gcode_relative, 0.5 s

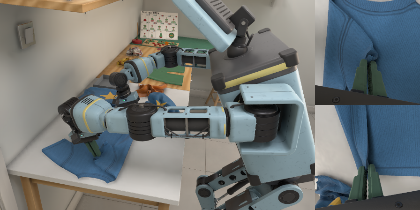R 515 -161 28, -42 0 -91, 91 -1 -42, 5. L 595 152 28, -43 0 -90, 90 0 -43, 5. Base. Camera 293 874 691, 9 -87 -49, -98 -15 9

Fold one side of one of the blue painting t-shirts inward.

T1 G91 G1 X5.8 Y-0.2 Z1.4 A0.2 B-5.4 C0.0 S17.5
T2 G91 G1 X5.6 Y0.0 Z0.0 A0.4 B-5.3 C-0.1 S17.2
